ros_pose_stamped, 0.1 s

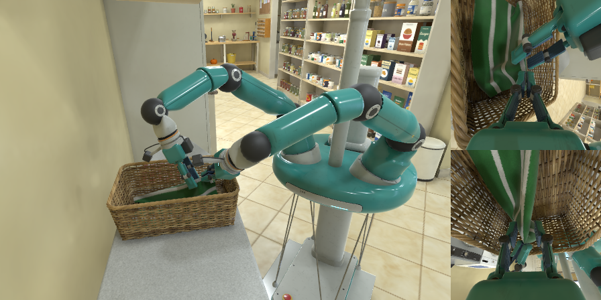R 548 -298 995, -20 32 -93, -86 -52 0, 33. L 532 -255 1013, -11 -76 -65, -56 -49 67, 2. Camera 1051 191 1426, -73 -53 -43, -58 82 -3
right_pose: {position: {x: 0.5483, y: -0.2979, z: 0.9949}, orientation: {x: -0.855, y: 0.482, z: 0.167, w: 0.092}}
right_gripper: {position: 0.0330}
left_pose: {position: {x: 0.5322, y: -0.2554, z: 1.0128}, orientation: {x: 0.859, y: -0.292, z: 0.077, w: 0.414}}
left_gripper: {position: 0.0017}

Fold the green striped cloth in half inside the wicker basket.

right_pose: {position: {x: 0.5473, y: -0.2958, z: 0.9894}, orientation: {x: -0.855, y: 0.482, z: 0.167, w: 0.092}}
right_gripper: {position: 0.0257}
left_pose: {position: {x: 0.5322, y: -0.2551, z: 1.0130}, orientation: {x: 0.859, y: -0.291, z: 0.077, w: 0.414}}
left_gripper: {position: 0.0018}
